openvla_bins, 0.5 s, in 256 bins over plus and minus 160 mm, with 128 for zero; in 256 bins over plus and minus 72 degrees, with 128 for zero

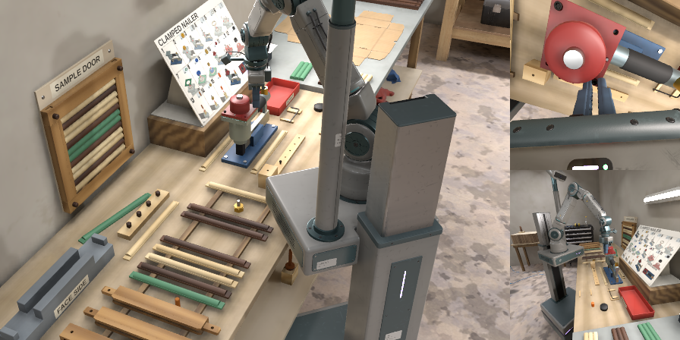R 3 -205 1944, 1 81 59, -4 -59 81, 7. Base. Camera 1179, -1 -81 -59

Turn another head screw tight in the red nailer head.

128 128 129 128 113 117 51 128 128 128
